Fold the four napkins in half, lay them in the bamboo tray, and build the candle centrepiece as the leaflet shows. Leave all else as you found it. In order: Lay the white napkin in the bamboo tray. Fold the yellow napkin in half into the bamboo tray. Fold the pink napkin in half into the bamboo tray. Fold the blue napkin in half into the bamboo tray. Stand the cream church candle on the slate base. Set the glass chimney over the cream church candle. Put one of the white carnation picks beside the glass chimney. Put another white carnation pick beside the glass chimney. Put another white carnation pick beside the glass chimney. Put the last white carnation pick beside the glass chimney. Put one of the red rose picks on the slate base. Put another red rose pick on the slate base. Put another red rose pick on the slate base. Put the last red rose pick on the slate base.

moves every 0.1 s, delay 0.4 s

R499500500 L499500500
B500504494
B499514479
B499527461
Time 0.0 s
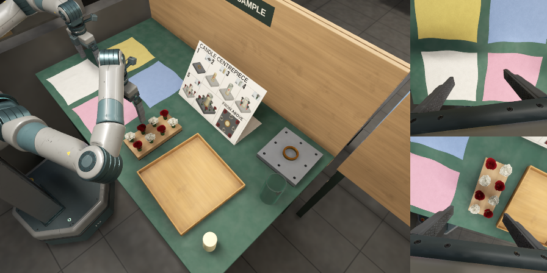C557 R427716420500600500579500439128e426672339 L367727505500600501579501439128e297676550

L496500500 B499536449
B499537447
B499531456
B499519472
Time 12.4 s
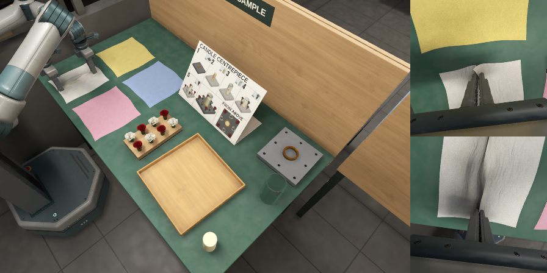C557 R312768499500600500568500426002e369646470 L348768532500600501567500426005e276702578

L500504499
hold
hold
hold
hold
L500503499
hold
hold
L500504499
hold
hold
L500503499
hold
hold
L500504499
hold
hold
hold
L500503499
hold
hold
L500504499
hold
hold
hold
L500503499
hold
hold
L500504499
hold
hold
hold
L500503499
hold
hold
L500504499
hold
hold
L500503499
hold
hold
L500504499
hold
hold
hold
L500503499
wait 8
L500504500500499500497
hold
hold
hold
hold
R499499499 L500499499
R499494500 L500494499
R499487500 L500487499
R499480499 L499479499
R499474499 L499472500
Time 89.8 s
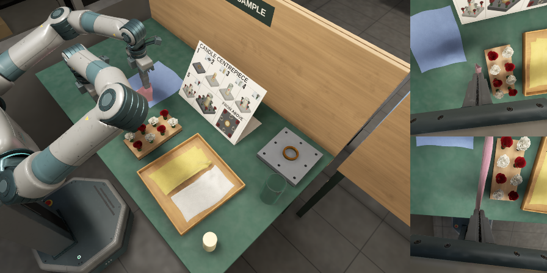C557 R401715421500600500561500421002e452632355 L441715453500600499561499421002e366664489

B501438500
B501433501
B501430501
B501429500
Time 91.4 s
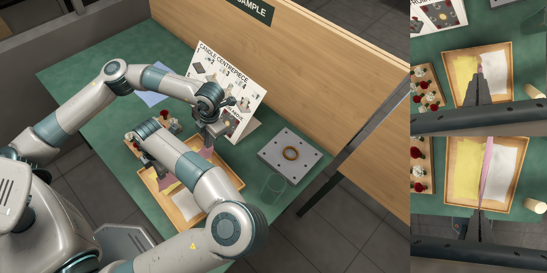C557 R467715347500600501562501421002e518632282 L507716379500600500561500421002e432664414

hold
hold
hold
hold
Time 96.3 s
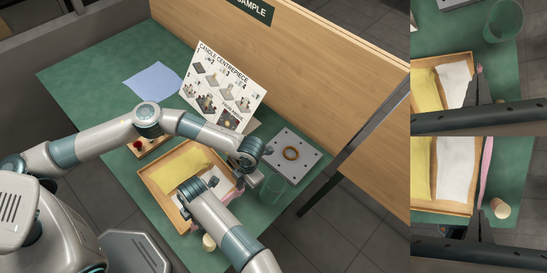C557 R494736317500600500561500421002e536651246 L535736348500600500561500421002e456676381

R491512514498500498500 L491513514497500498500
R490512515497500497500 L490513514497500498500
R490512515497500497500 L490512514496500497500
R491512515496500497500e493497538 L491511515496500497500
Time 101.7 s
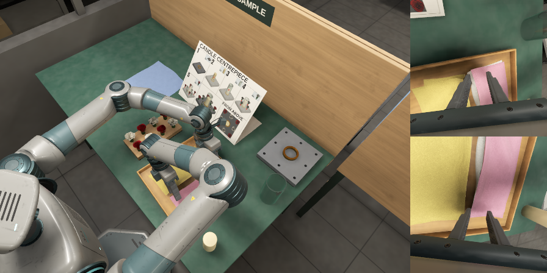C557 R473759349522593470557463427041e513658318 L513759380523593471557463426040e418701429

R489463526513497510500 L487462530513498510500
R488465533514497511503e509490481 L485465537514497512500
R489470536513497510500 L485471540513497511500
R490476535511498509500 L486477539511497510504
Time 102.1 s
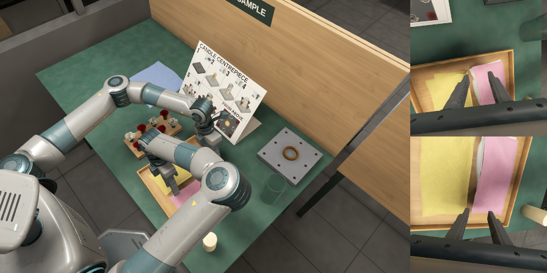C557 R470747353517596479559473424052e515650312 L511747385517596479559473424052e420691428

R492484530509498507500 L488484533509498507500
R494489524507498506500 L490490526507498505500
R496494514 L494495516504499503500
hold
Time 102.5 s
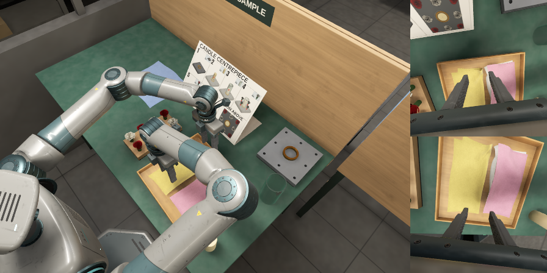C557 R467736364505600494564492424055e517648307 L506736398505600494564492424056e422679426

hold
hold
hold
hold
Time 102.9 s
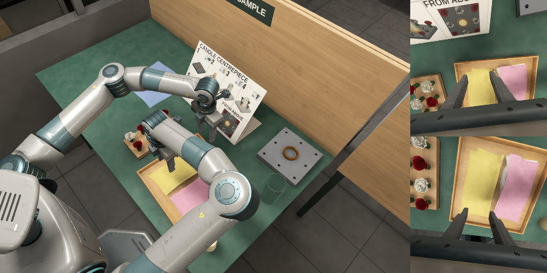C557 R465733371500600500566500425055e518649307 L504734405500600499566499425056e422676426

hold
B501505500
B502512500
R499501501 B504522500
B505530501
B506539501
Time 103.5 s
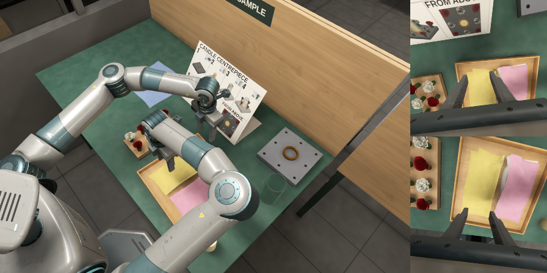C557 R465733371500600500566500425055e517649307 L504733405500600500566500425056e421676426

B507546501
B509553501
B510558501
B511563501
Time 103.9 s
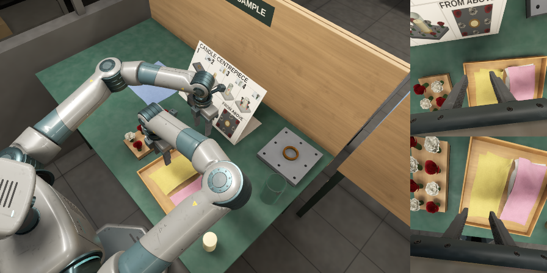C557 R459733382500600500566500425055e511649318 L497734416500600500566500425056e415676436

B511567501
B511569501
B511571501
B512571502
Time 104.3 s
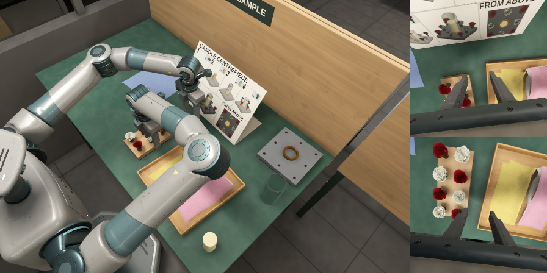C557 R447733400500600500566500425055e502649333 L486734434500600500566500425056e405676451

B512570502
B511568501
B511565501
B510561501
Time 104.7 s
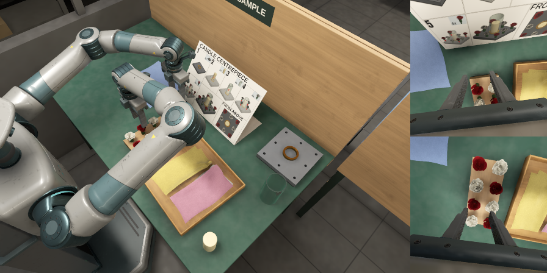C557 R429733428500600500566500425055e482649365 L468733463500600500566499425056e385676483

B509555502
B508549501
B507542501
B506534500
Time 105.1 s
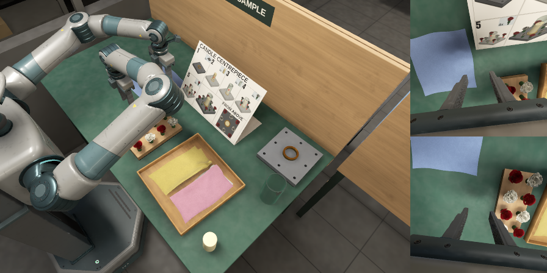C557 R414733453500600500567500425055e467649389 L452733487500600499567499426056e370676507

B504525501
B503517501
hold
hold
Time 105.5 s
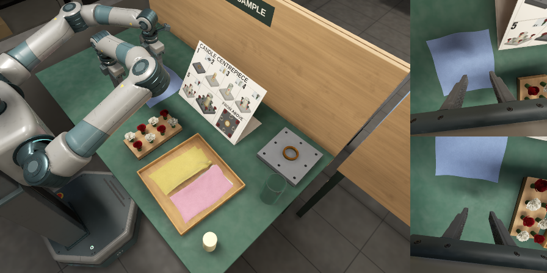C557 R404733467500600500567500426055e459649402 L443734502500600499567499426056e361676519

hold
hold
L499500500
hold
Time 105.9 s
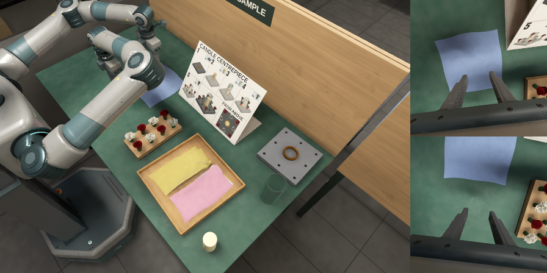C557 R401733473500600500567500426055e455649409 L439734507501600499567499426056e357676526

hold
hold
R504503506 L504503507
R510506514 L509506515
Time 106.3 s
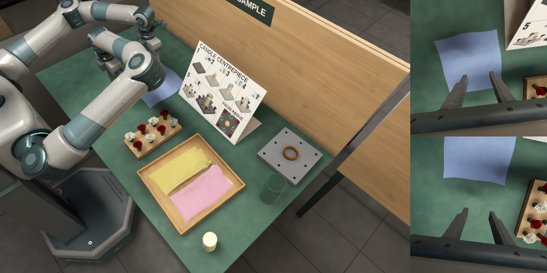C557 R401733472500600500567500426055e455649409 L440734507500600500567499426056e357676526

R517511524500499500500 L515511526500499500500
R522517532 L519517533
R525525537500498500500 L522525539501498500500
R526533540 L523533542
R523540537e495531521 L521540538501498500500
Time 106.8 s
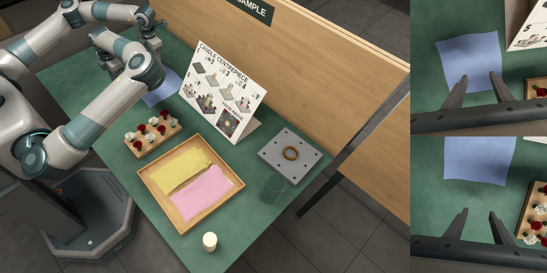C557 R403734475500600500567500426055e455651410 L441734510500600499567499426056e359677525

R518544530501498500500e494531521 L516545532
R511544522 L510545523
R506543515501499499500 L506543515
R503536509 L503536509
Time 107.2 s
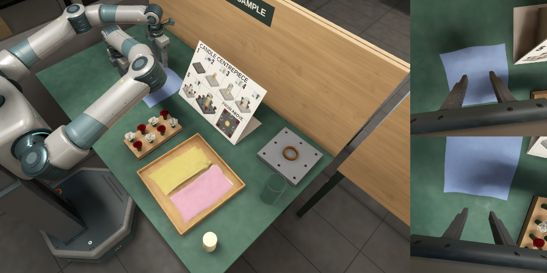C557 R412743488500600499568500427055e454661417 L449743523500600499568500427056e365683521

R501529505 L501529504
R500518502 L500518501
hold
hold
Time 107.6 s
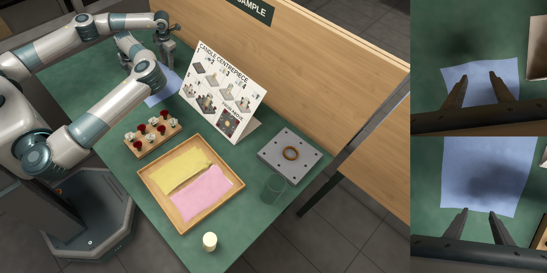C557 R416757495500600500569500428055e452671422 L453757531500600500569500428056e369691518

hold
hold
hold
hold
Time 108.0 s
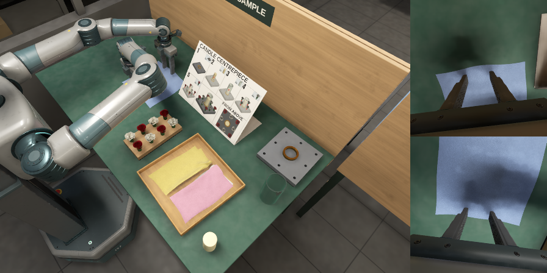C557 R416763496500600500569500428055e452674423 L453763532500600500569500428056e369693517

R500500499
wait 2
R500504499 L500504500
R500508499 L500508501
R500512500 L500512501
R500512500 L500512501
R500509500 L500509501
hold
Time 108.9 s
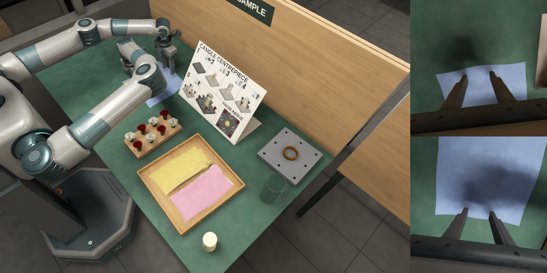C557 R416764496500600500569500428055e452674423 L453764532500600500569500428056e369694518

hold
hold
hold
R499501499 L500502499
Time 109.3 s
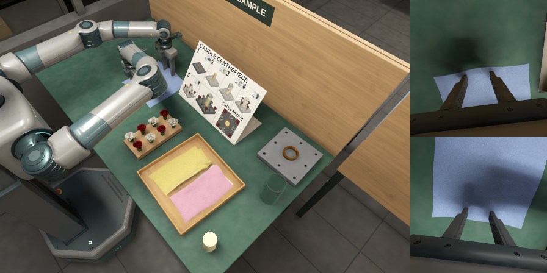C557 R416767496500600500569500428055e452676424 L453767533500600500569500428056e370696517

R499502499 L500503499
R500503499
R500504500
R500505500
R500505500 L499504499
hold
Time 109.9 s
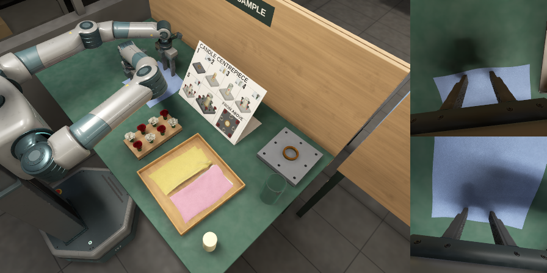C557 R416768496500600500569500428055e453676424 L454768533500600500569500428056e370696516

R500504500500500500494 L500504499499500500493
hold
hold
hold
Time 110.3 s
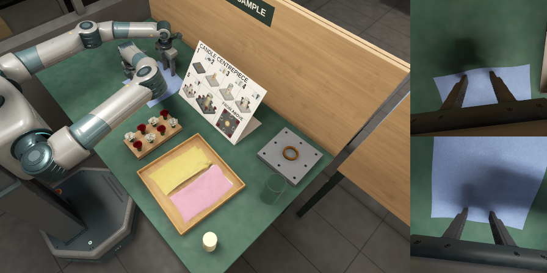C557 R416768496500600500569500428055e453677424 L453768533500600501569500428056e370696517

R500503499500500500493 L500504499500500500493
hold
R500504499500500500493 L500503499500500500493
hold
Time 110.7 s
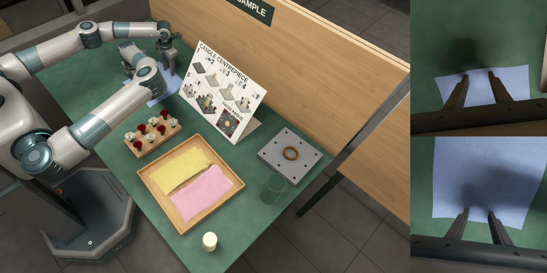C557 R416768496500600500569500428049e453677424 L453768533500600500569500428050e370696516

R499503499500500500493 L499504499499500500493
hold
R499504499500500500494 L499504499500500500493
hold
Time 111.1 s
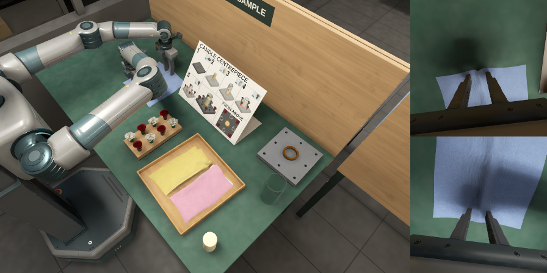C557 R416768496500600500569500428037e453677424 L454768533500600500569500428037e371696516

R500504499500500500493 L500504499500500500493
hold
R500503499500500500493 L499504499499500500493
hold
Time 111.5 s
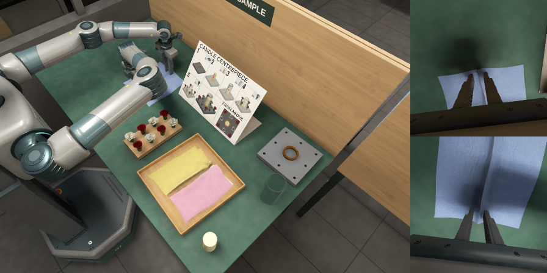C557 R416768496500600500569500428025e453677424 L454768533500600500569500428025e370696516

R499504499500500500495 L499504499500500500495
hold
R499504499500500500497 L499504500500500500497
hold
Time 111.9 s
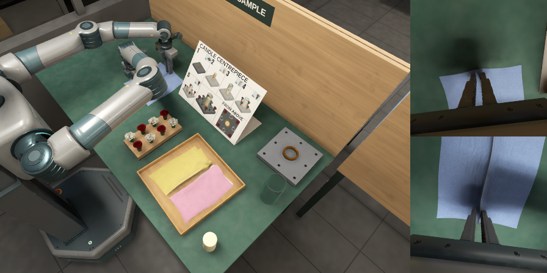C557 R416768496500600500569500428013e453677424 L454768533500600500569500428012e370696516

L498504500
hold
R499503500500500500497 L498504500500500500497
hold
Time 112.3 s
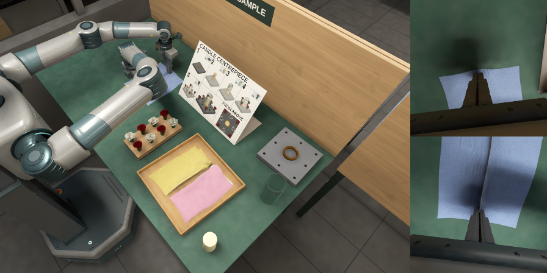C557 R416768496500600500569500428002e453677424 L454768532500600500569500428002e370696516

hold
hold
R499499500 L498499500
R499494500 L498494500
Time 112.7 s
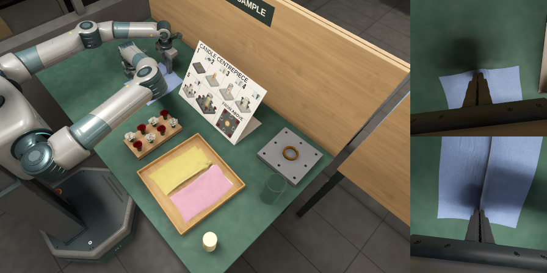C557 R416768496500600500569500428002e453677424 L454768532501600500569500428002e370696517

R499486500 L498486500500500501500
R499478499 L499478499
R499471498 L499471499
R500467499 L499467499
R499465499 L499464499
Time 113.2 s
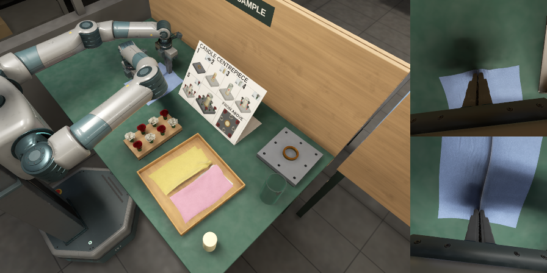C557 R416767497500600500569500428002e453677424 L454767533500600500569500428002e370696517

R498465499 L498465498
R498466499 L498466498
R498467499 L498468498
R498469499 L498469498
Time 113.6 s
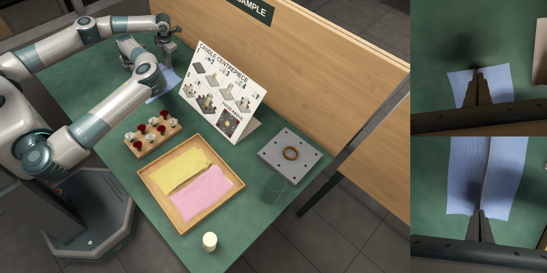C557 R416758496500600500569500428002e453672422 L453757533500600500569500428002e370691517

R498471498500501500500e495481498 L498471498
R496473497 L496473496500501501500
R494474496500502500500 L495473494500502500500
R491474493500503500500 L492475491500503500500
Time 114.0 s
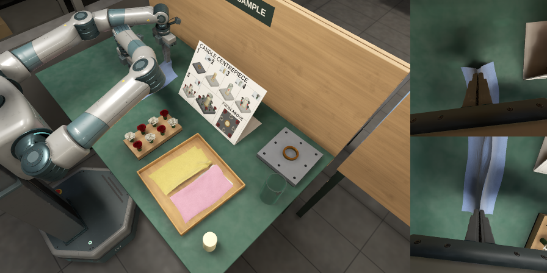C557 R416746496500600500569500428002e452665421 L453745532500600500569500428002e370684517

R489475490 L490474489500503500500
R485475488499503500500 L486475485
R482477486 L484476482499502500500
R480477483500503500500 L482477480499502500500
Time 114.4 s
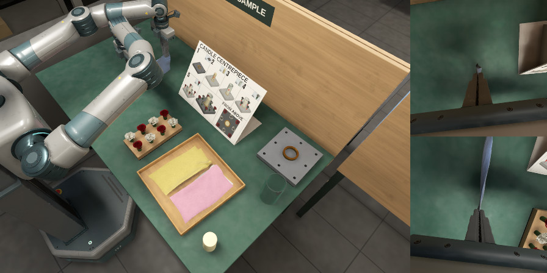C557 R414735495500600500568500427002e451658419 L452735531499600500568501427002e369678517

R477478481500503500500 L480478478499503500500
R475479479 L479479476500503500500
R473480477499502500500 L478479473500503500500
R471482476499502500500e494479492 L476481472
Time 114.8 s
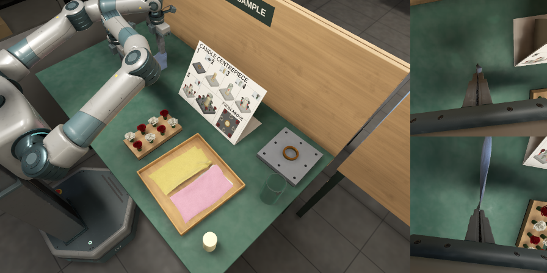C557 R410728492500600500566500425002e450653418 L448727526500600500566500425002e365674519

R470483475500503500500 L474482471499502501500
R472486477 L475485473499502501500
R475488479500502500500 L478487475
R480491483 L484491480500502500500
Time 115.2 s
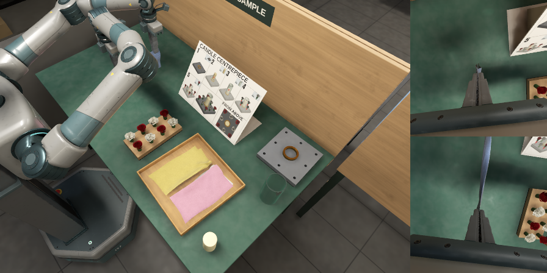C557 R400720484500600500563500423002e448645414 L440720517500600500564500423002e357669525

R485494487499501501500 L488494485
R491497492 L492497491
hold
hold
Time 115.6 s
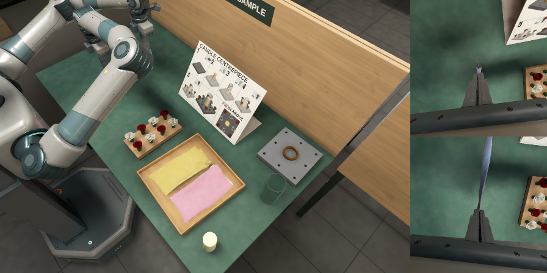C557 R391715477501600500561500421002e446639412 L432715509499600500562500422002e352667527

hold
hold
B500498500
B498491500
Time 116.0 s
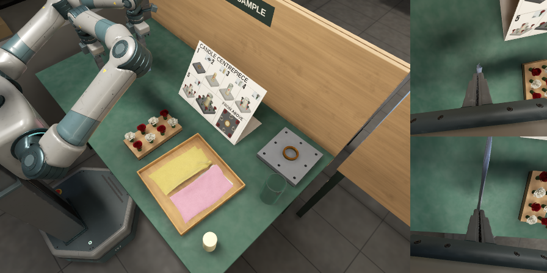C557 R389714475500600499561500421002e445638412 L430714507499600500561500421002e351666528

B496481500
B494471501
R501500496501501500500 B492461501
B490453500
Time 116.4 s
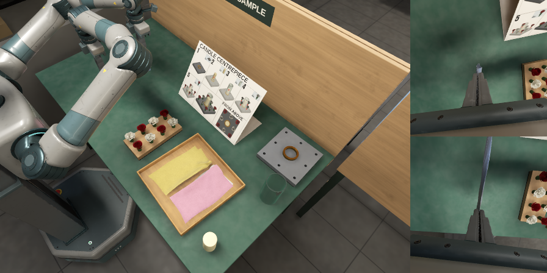C557 R390714474500600499561499421002e446638411 L431714506499600500561500421002e352666527

B489446500
B488441500
B487436501
B486433501
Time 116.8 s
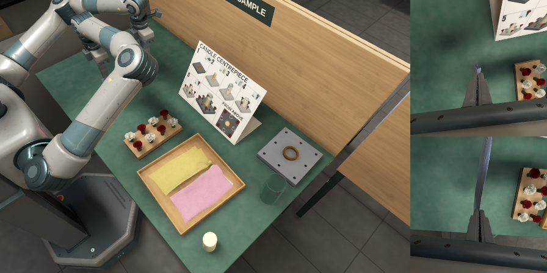C557 R398714461500600500561500421002e454638398 L439714492499600500562500421002e359666513

B485431501
B485432500
B486433500
B487436501
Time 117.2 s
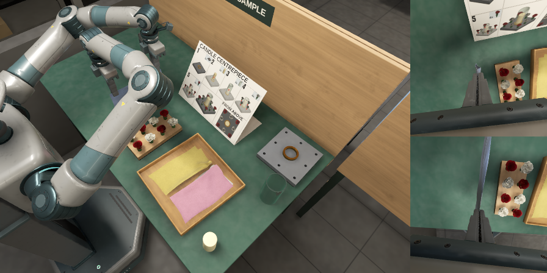C557 R409714441500600500561500421002e464638381 L450714472499600500562500421002e369666496

B488440501
B489446500
B490453500
B492462501
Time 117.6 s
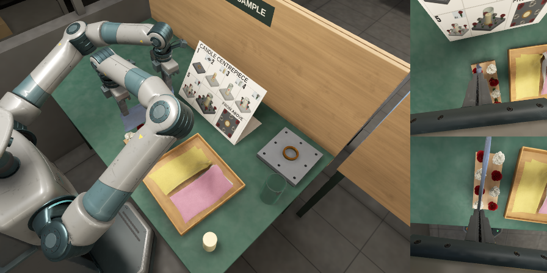C557 R426714412500600500561500421002e482638350 L467714444499600500562501421002e387666465

B494471500
B496480500
B498490500
hold
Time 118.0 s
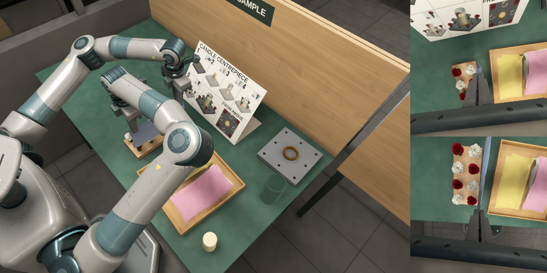C557 R436714394500600500561500421002e493638332 L477714426499600500562501421002e397666447

hold
hold
hold
hold
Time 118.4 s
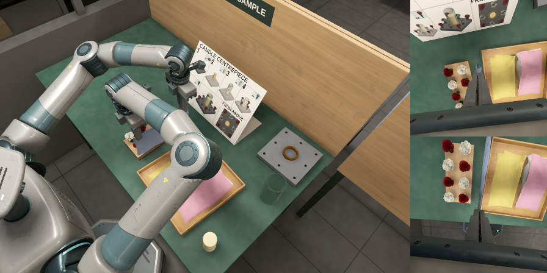C557 R439714389500600500561500421002e495638327 L480714421499600500562501421002e400666442

hold
hold
hold
hold
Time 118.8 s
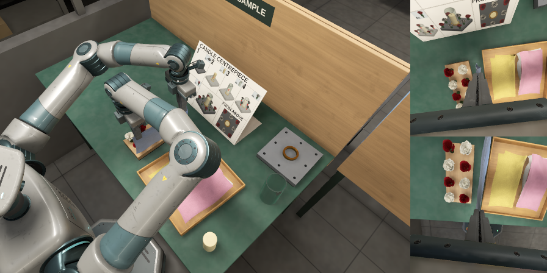C557 R439714390500600500561500421002e495638327 L480714422499600500562500421002e400666443

R500504498 L500504498
R500508498 L500508497
R500514497 L500514497
R500519497 L500519496500501499500
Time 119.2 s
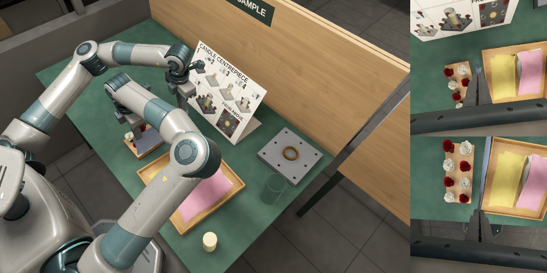C557 R439714390500600500561500421002e495638327 L480714422499600500562500421002e400666443

R500524497 L500525496
R500529497 L500529496
R500531498 L500531497
R500532498e504514506 L500532498
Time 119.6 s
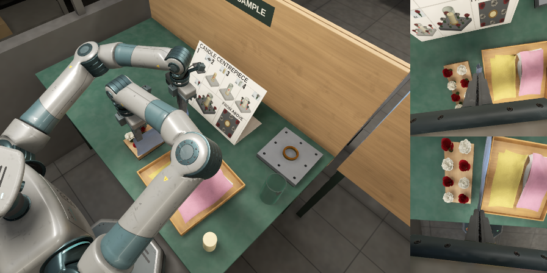C557 R439718389500600500561500421002e496640328 L480718421499600500562500421002e400668443

R499529498 L500529499
R499525499 L499525499
R499519499 L499519499
R500515499 L499514499
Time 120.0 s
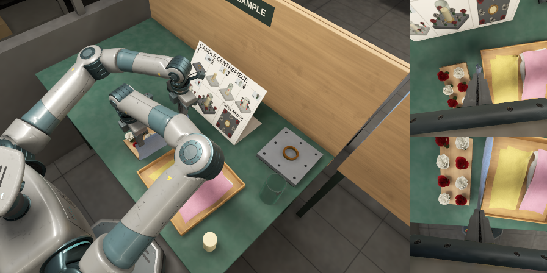C557 R439727389500600500561500421002e498644329 L480726420500600500561500421002e400672444

L500509500
R500504499
hold
L499500499
